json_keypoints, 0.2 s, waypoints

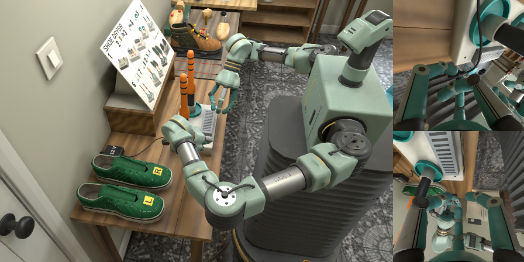R 408 -62 182, 19 56 -80, -84 52 17, 31, tips 0 -23 147, 20 12 146, -20 12 146. L 461 60 110, -23 -53 -82, 66 -70 27, 20, tips 0 -28 100, 12 -3 133, -12 -4 133. Base. Camera 369 772 951, 10 -67 -73, -99 -15 1
{"right": {"points": [384.9, -129.6, 278.3, 429.2, -75.4, 177.6, 386.6, -48.8, 186.1], "thumb": [0.0, -23.5, 146.5], "index": [20.2, 11.8, 146.3], "middle": [-20.3, 11.8, 146.2]}, "left": {"points": [488.2, 122.9, 208.8, 474.1, 45.8, 115.7, 447.7, 73.8, 105.1], "thumb": [0.0, -28.1, 99.8], "index": [12.5, -3.3, 132.9], "middle": [-12.3, -3.6, 132.7]}, "base": [0.0, 0.0, 0.000]}

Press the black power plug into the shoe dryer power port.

{"right": {"points": [384.9, -129.6, 278.3, 429.4, -75.5, 177.5, 386.5, -48.7, 186.1], "thumb": [0.0, -23.6, 146.5], "index": [20.5, 12.1, 146.4], "middle": [-20.1, 11.9, 146.2]}, "left": {"points": [483.3, 129.9, 204.5, 464.2, 38.5, 128.1, 451.3, 55.5, 115.1], "thumb": [0.0, -28.0, 99.9], "index": [1.6, -1.5, 126.5], "middle": [-1.5, -2.4, 126.8]}, "base": [0.0, 0.1, 0.000]}
